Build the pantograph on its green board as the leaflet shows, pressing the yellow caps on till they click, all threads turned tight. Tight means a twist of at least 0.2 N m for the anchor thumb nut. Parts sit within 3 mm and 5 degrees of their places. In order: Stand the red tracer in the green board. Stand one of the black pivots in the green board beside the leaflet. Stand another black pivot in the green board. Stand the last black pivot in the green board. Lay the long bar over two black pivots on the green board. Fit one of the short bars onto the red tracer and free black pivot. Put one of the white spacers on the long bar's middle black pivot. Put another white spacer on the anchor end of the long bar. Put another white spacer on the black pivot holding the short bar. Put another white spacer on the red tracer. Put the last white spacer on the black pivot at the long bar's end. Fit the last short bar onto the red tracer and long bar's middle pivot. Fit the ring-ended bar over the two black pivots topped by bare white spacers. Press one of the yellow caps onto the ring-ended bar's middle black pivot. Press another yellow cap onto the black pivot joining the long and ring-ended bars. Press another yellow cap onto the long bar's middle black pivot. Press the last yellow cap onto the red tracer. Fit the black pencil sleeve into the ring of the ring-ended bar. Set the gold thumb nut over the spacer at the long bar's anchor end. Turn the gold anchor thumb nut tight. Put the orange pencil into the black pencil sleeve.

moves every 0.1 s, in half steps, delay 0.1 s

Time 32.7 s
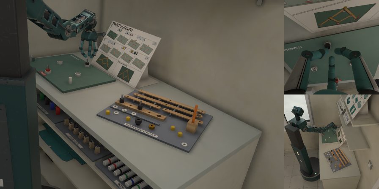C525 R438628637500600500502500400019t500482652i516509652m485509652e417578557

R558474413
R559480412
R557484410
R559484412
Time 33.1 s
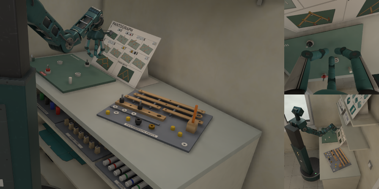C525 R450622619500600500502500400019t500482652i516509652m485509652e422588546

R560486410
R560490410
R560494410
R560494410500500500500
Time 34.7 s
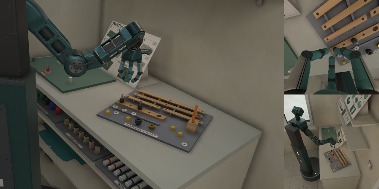C525 R501620541500600501502501400019t500482652i516509652m485509652e446595506

R546528429
R535530446
R521528468
R510522487
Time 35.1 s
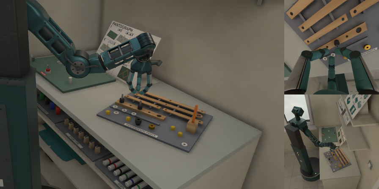C525 R512627524500600501502501400019t500482652i516509652m485509652e451592498

R502516497
R501508498
R500504500
hold
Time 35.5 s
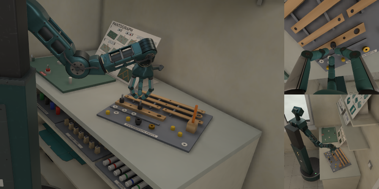C525 R513630523500600500502500400019t500482652i516509652m485509652e451592498

hold
R507514498
R514528495
R512530497
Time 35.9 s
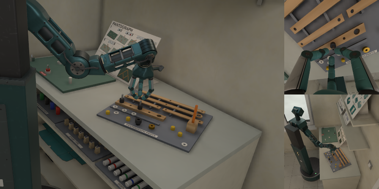C525 R513631523500600500502500400019t500482652i516509652m485509652e451592498

R503526500
R500516500
hold
hold
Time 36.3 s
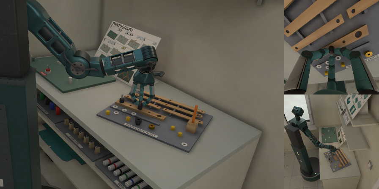C525 R515637523500600500502500400019t500482652i516509652m485509652e451592497

Rt500502500i498499500m502499500
Rt500504500i496498500m504498500
hold
Rt500504500i496498500m504498500
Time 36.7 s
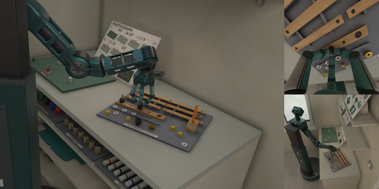C525 R515637522500600500502500400014t500485652i513508652m487508652e451592497

Rt500504500i496498500m504498500
Ri496498500m504498500
Rt500504500i496498500m504498500
Rt500499500i496497500m499500500
